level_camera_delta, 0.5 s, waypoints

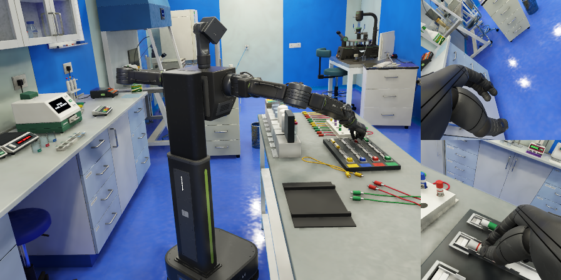R 654 571 1597, 2 91 42, 100 -1 -3, 0, tips 13 34 104, 15 43 106, 5 37 61, -9 33 54, -18 33 49. L -287 480 2261, 0 100 0, 10 0 -99, 36, tips 13 -15 105, 20 -64 105, 6 -64 105, -8 -34 55, -18 -33 50. Base. Camera 614, -2 32 95, 100 6 0

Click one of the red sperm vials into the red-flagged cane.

R498514500499500501500t500511496i501488495m500500494r500500496l501500496 L500500500t500500500m500499500r500500500l500500500 B500500500
